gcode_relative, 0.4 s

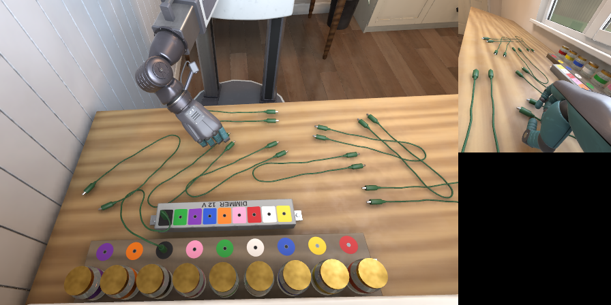R 581 27 23, -23 19 -96, 64 77 0, 7, tips 17 29 104, 18 66 105, 6 36 86, -8 32 79, -18 32 70. Base. Camera 1004 143 582, -55 -11 -83, -13 99 -5

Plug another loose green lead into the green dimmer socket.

G91 G1 X-5.0 Y6.7 Z-19.7
